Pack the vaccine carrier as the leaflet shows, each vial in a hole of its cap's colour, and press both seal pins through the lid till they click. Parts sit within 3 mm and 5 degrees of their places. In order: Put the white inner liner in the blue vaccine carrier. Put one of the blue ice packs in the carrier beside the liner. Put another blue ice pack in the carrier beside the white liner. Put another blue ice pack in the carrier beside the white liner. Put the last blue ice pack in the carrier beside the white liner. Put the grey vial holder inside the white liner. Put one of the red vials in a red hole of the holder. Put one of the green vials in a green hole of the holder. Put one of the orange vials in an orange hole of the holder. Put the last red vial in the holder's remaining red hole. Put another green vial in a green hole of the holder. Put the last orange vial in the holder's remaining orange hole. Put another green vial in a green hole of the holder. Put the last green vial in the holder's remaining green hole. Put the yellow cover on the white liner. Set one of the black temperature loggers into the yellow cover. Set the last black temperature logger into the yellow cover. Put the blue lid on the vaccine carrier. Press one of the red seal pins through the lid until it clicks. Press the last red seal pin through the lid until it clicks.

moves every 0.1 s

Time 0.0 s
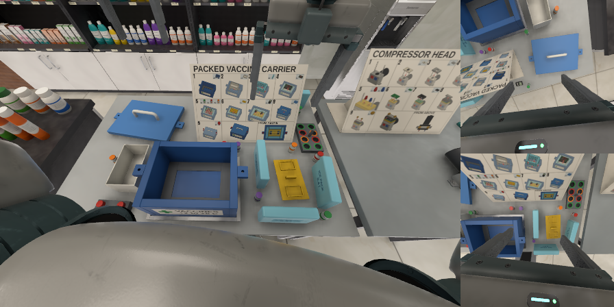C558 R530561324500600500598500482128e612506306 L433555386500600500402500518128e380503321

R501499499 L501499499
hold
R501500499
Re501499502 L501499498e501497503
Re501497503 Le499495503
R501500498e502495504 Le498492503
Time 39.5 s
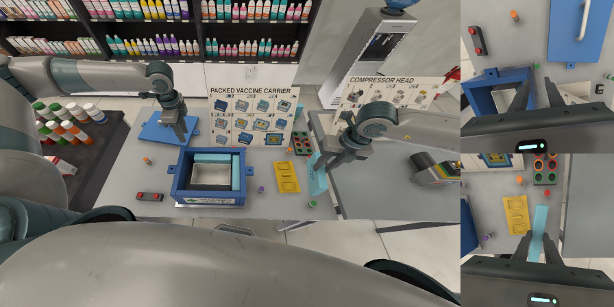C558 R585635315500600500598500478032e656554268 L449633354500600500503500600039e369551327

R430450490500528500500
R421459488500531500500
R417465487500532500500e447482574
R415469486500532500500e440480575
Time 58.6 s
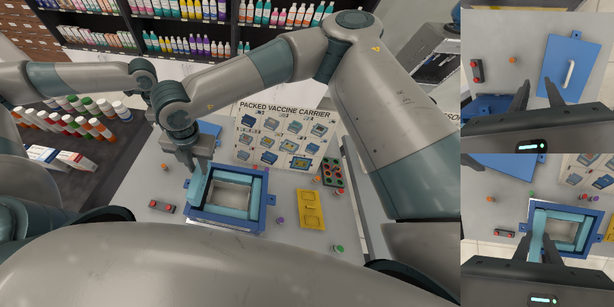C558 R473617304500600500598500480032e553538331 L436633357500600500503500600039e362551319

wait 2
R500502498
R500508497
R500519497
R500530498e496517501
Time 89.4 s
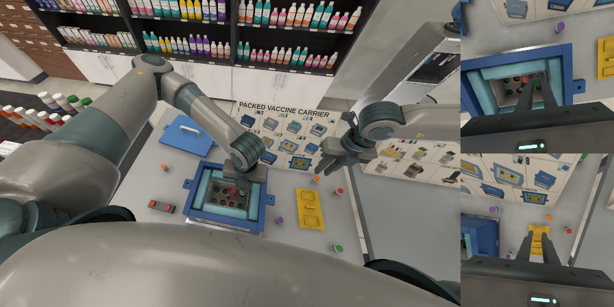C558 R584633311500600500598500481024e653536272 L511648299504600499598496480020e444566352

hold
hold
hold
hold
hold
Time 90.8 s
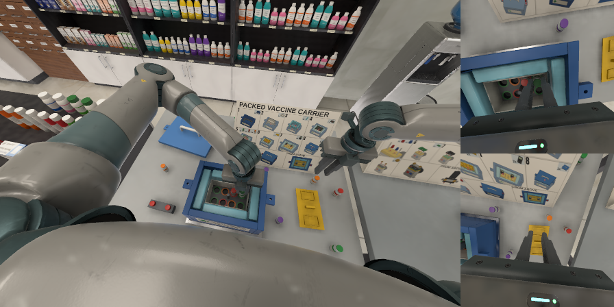C558 R584633311500600500598500481024e653536272 L511653299505600499598495481020e443571352

L499507500
L499507500
L499508499
L499508499
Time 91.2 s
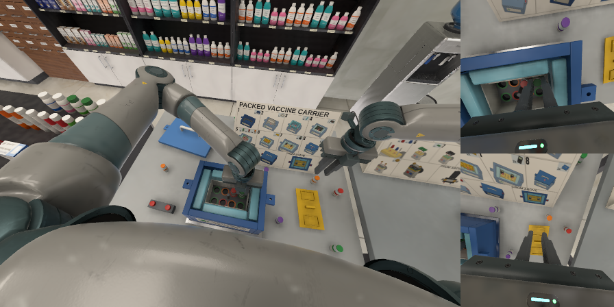C558 R584633311500600500598500480024e653536272 L511656299505600499598495481020e442572352

L499506499
hold
L499499499
hold
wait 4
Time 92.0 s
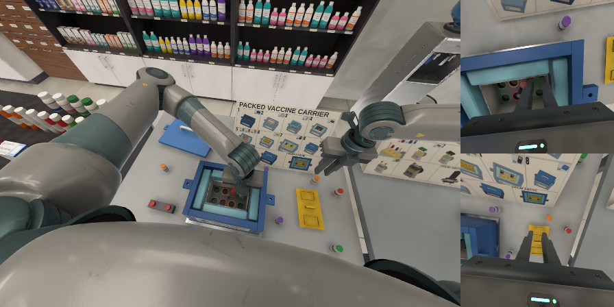C558 R584633311500600500598500480024e653536272 L511657299505600499598495481020e442573351

L499499499500500500510
L499499500500500499503
hold
hold
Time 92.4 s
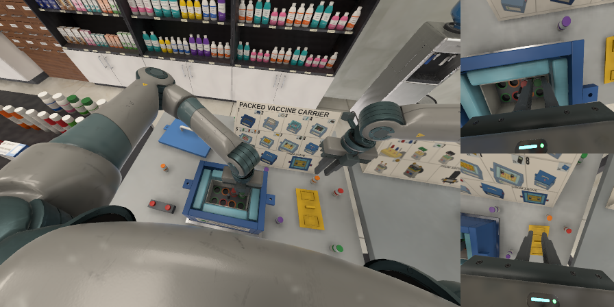C558 R584633311500600500598500481024e653536272 L511657299506600499598494481023e442573351

L499500499
hold
hold
hold
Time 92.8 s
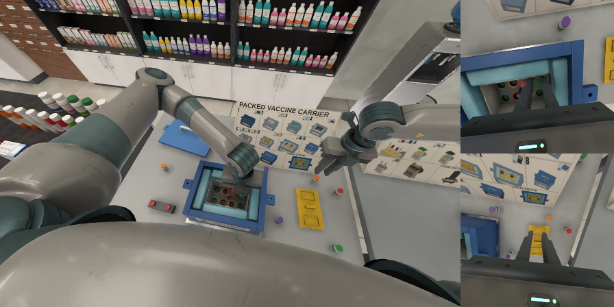C558 R584633311500600500598500480024e653536272 L511657299506600499598494481023e442573351

R500500500500500500512 L499497499
R503505502500499500500 L499488499
R509512505500498500500 L498474500
R517523509500495500500 L492456504
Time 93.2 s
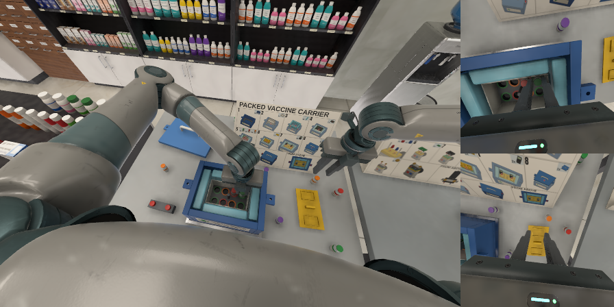C558 R585635311500600500598500481036e653537271 L511654299506600499598494481023e442571352

R525533513500494500500 L482443509500500501500
R528541515500493500500e506529493 L464445519
R527543515501493500500e505530494 L447456529500500502500
R520539511e502527498 L432471536500500502500
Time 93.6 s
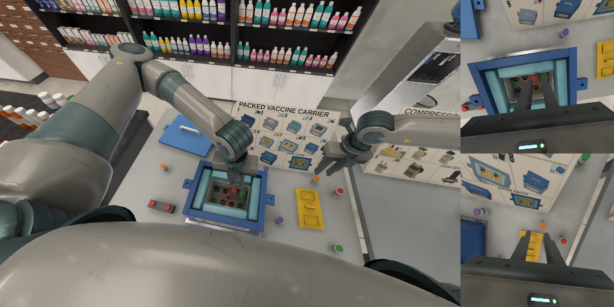C558 R593646316500600499599500488036e654544269 L502638304505600500598495481023e430557353

R511530507501497499500 L425480540500500502500
R505519502 L422486542500500502500
L422488543500500503500
L422489542
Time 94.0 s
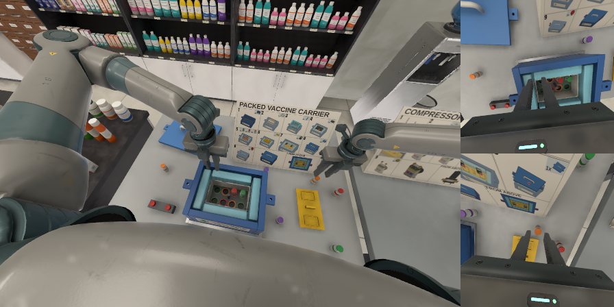C558 R596654317500600500600500491036e655549269 L480633318504600499598496481023e399549345

L423489542501500503500
L424490542
L428493539501500502500
L443503530e454498460
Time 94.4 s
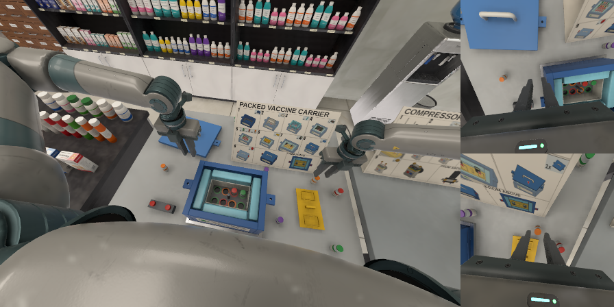C558 R597655317500600500600500491036e655549269 L459630330502600500598498480023e372546329

L461512520500500502500e473503476
L479513510
hold
hold
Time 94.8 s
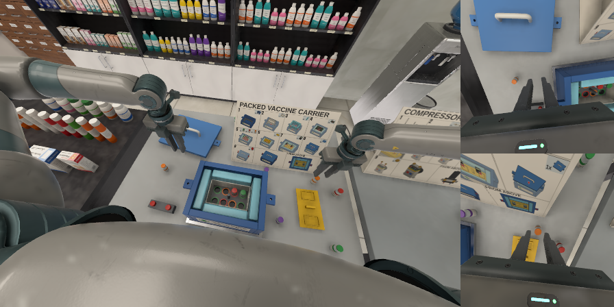C558 R597655318500600500600500491036e656549270 L447633336500600499598499480023e365547323

hold
hold
R500504499
R501509499
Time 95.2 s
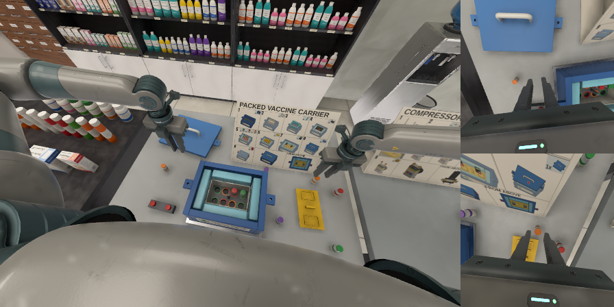C558 R597655318500600500600500491036e655549270 L446634337500600500598500480023e365547323

R501515499
R501519499
R501521499
R500520499
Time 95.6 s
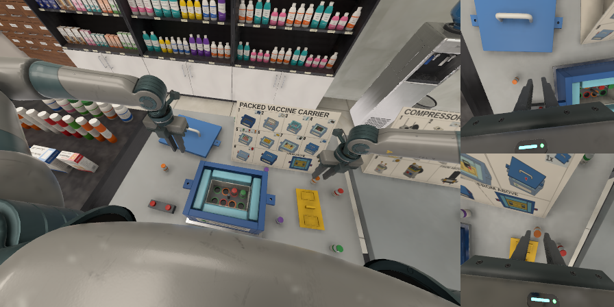C558 R597660317500600500600500491036e655552271 L446634337500600500598500480023e365547323

R500514499
hold
hold
R500500499500500500478
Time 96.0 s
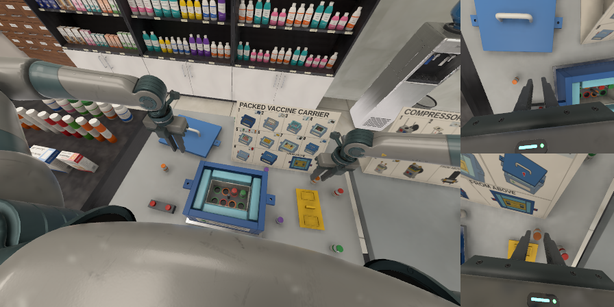C558 R597664317500600500600500491036e654554271 L446634337500600500598500480023e365547323

hold
hold
hold
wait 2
R493490500500500500490
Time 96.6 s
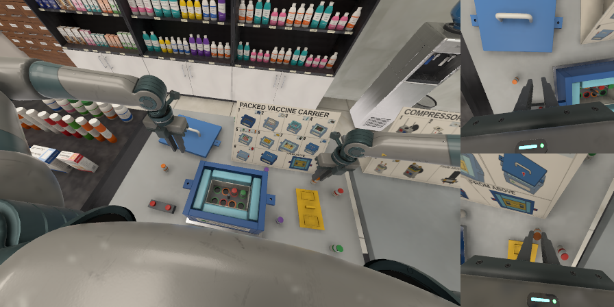C558 R597664317500600500600500491021e654554271 L447634337500600500598500480023e365547323

R485478501
R472460502501501500500
R461446501e489475520
R450439498500502500500e484469528
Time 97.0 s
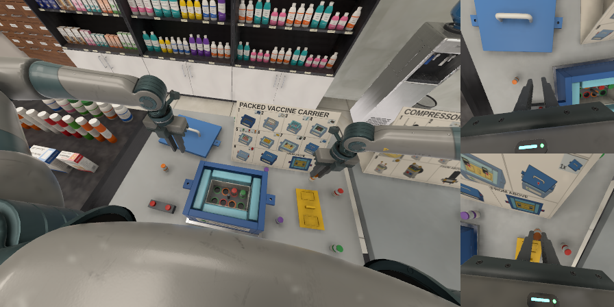C558 R592657318500600500600500490021e653550274 L446634337500600500598500480023e365547323

R442437496
R436441491499502500500
R431446487499502500500
R426454481499503500500e456473553
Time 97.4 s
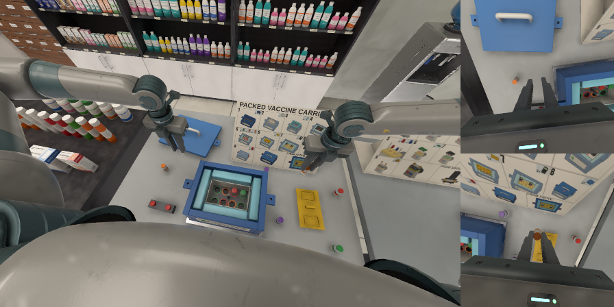C558 R572636317501600501599500488021e645540286 L447633337500600500598500480023e365547323

R422462477e446475558
R420472472500503501500e436480560
R419481468e430486560
R418489465500502501500e421493560
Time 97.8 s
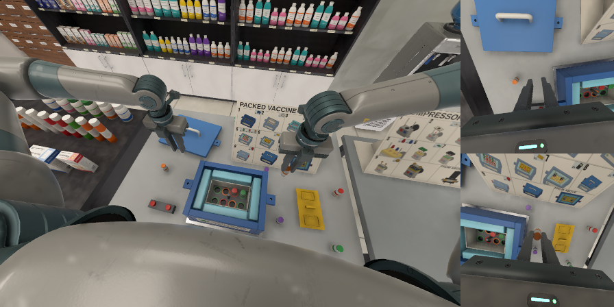C558 R547626309501600501599499485021e627533305 L447633337500600500598500480023e365547323

R418494463499502501500e412498557
R418498462499502501500e405502553
R419502461499502501500e401507546
R422513462500502501500e398518538
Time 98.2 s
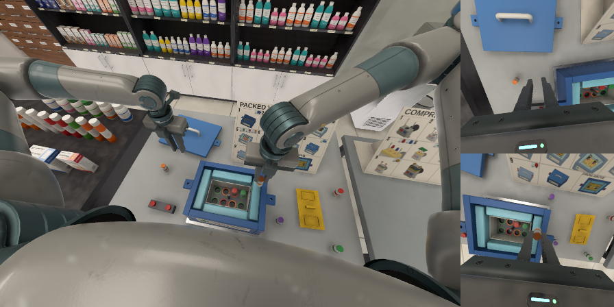C558 R522625299501600500598499483021e598532322 L447634336500600500598500480023e365547323

R429527465500502501500e406531530
R445546473e424547520
R464560481e449558512
R482560489e473556505 L502499499
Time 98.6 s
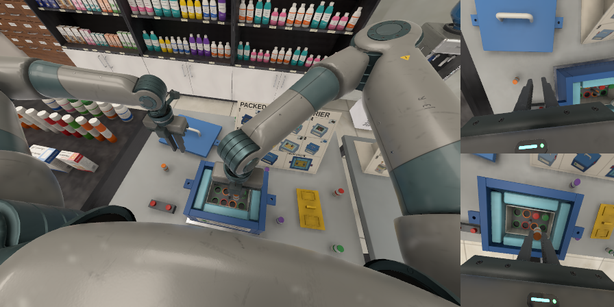C558 R503636290501600500598499481021e572544331 L447633336500600500598500481023e366547323

R493550494e490545502
R498532497e496527500
hold
hold
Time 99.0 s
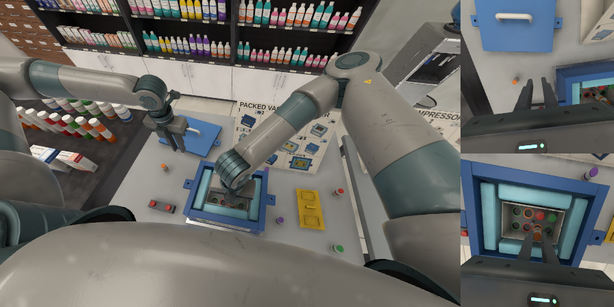C558 R500649289500600500598500481021e568555331 L447634336500600500598500480023e366547323

hold
hold
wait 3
R502499499
hold
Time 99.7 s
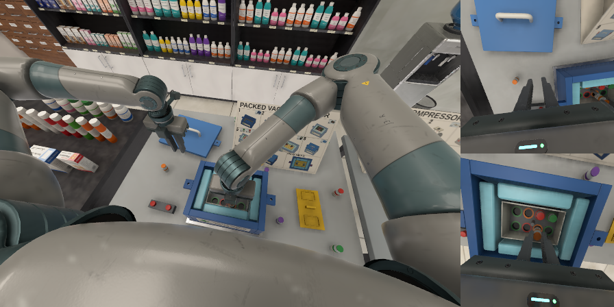C558 R501650289500600500598500481021e568556331 L447634336500600500598500480023e366547323

hold
hold
hold
R501501499
R501503499
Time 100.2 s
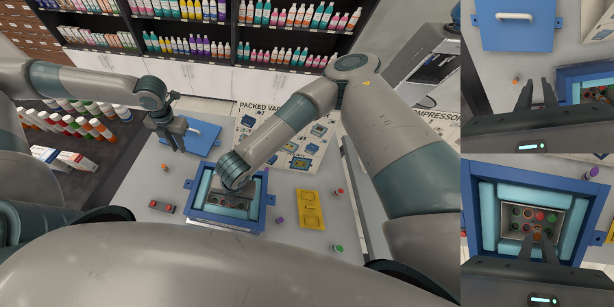C558 R501650289500600500598500481021e568555331 L447634336500600500598500480023e366547323

R501505499
R500507499500501501500
R500507499
R501508499
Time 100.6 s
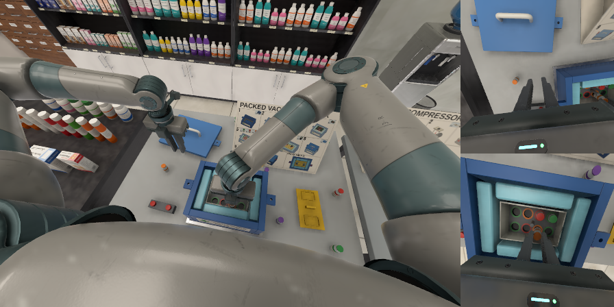C558 R501652289500600500598500480021e569557331 L447634336500600500598500480023e366547323

R501507499
R501507499
R500507499
R500507499
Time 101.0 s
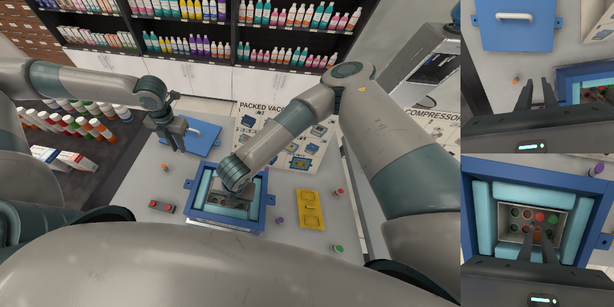C558 R501654289500600500598500480021e569560331 L447634336500600500598500480023e366547323

R501507498
R501507498
R501507499
hold
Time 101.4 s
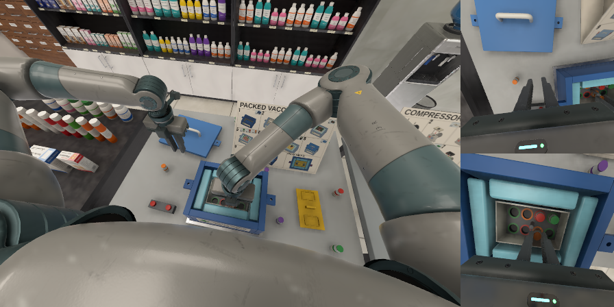C558 R501657289499600500598500480021e569562331 L447634336500600500598500480023e366547323

hold
hold
R501500499500500500510
R501500499500500500503
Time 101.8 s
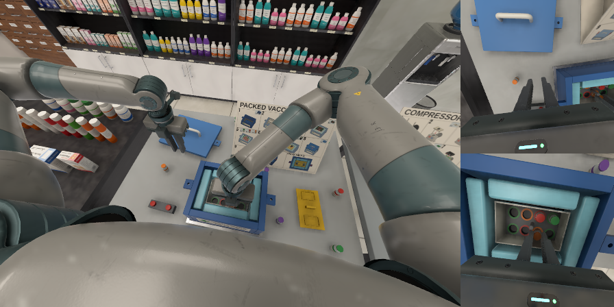C558 R501657289499600500598500480021e569562331 L447634337500600500598500480023e366547323

hold
hold
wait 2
R500488499
R500474499
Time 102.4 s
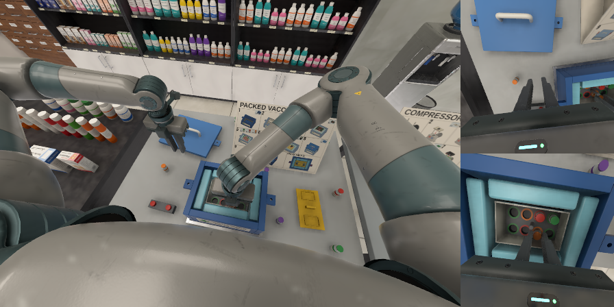C558 R501657289500600500598500480024e569562331 L447634336500600500598500480023e366547323

R501454500
R506439501
R522438509500499500500e531443495
R541447517500499500512e556445488
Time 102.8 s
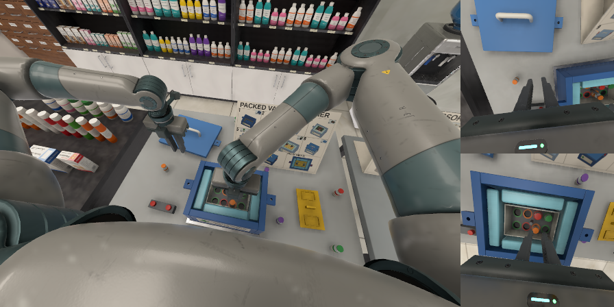C558 R504639291500600500598501480024e573549331 L447634336500600500598500481023e366547323

R560466524500498500500
R573483527500498500500
R580496525
R584504521500498499500
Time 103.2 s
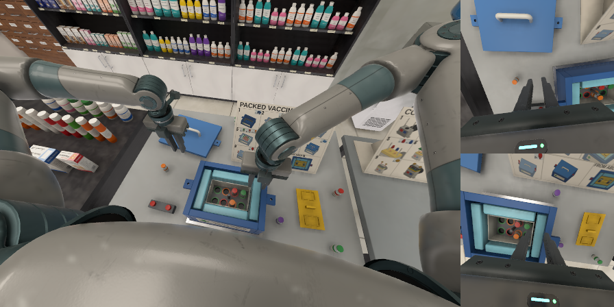C558 R525633299499600500598501482036e599538323 L447633336500600500598500480023e365547323

R585508515500498499500e594497447
R586511509500498499500e591499439
R587513505500498499500e585501432
R587515501500498499500e582503425
